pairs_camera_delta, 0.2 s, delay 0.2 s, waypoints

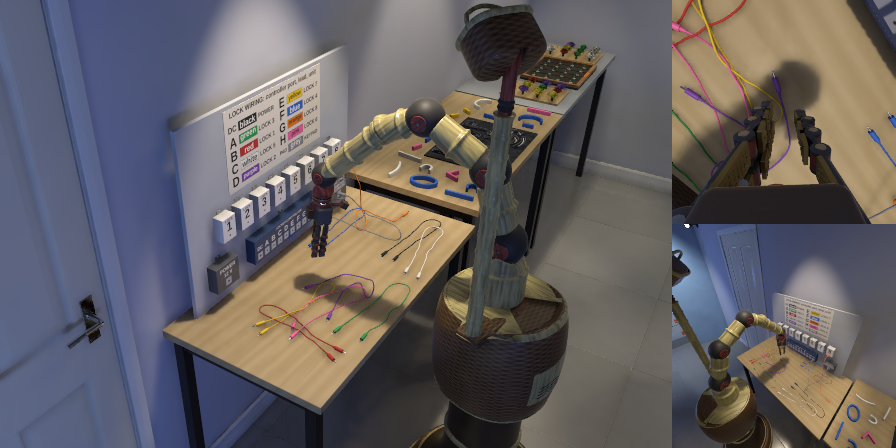R -65 83 2295, -10 85 51, -35 -52 78, 25. Base. Camera 1453, 1 -84 -54

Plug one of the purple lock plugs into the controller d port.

position x=-15 y=+9 z=-16 rotation rx=-0.4 ry=-4.4 rz=-2.4 | base forward=+0 left=+0 turn_left=+0.0
